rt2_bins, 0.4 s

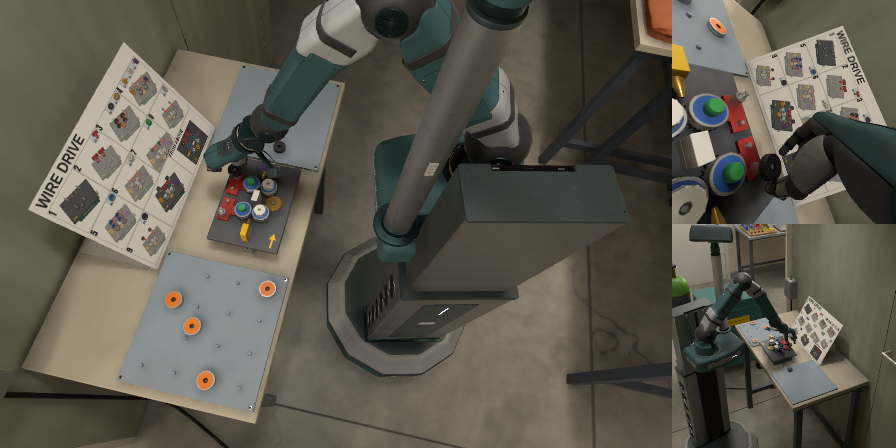R 151 535 955, 28 5 -96, -19 98 0, 25, tips 10 17 125, 15 70 125, 7 44 74. Base. Camera -368 330 1827, 39 -5 -92, -2 -100 5

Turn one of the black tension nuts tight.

0 111 112 128 127 127 135 209 129 130 128 128 128 128 128 128 128 128 128 128
